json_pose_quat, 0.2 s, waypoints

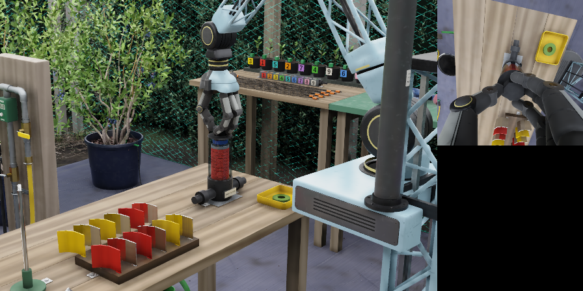R 672 18 238, 0 0 -100, -96 -27 0, 39, tips 0 -25 175, 30 9 174, 0 37 180, -30 15 175. Camera -770 1302 745, 72 -64 -28, -66 -75 0
{"arm": {"position": [0.672, 0.018, 0.238], "rotation": [0.002, 0.796, -0.605, 0.000], "gripper": 0.039, "thumb": [0.000, -0.025, 0.175], "index": [0.030, 0.009, 0.174], "middle": [0.000, 0.037, 0.180], "ring": [-0.030, 0.015, 0.175]}}

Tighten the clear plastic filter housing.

{"arm": {"position": [0.671, 0.020, 0.238], "rotation": [0.001, 0.790, -0.612, 0.000], "gripper": 0.024, "thumb": [0.000, -0.014, 0.172], "index": [0.030, 0.012, 0.175], "middle": [0.000, 0.019, 0.176], "ring": [-0.030, 0.012, 0.174]}}
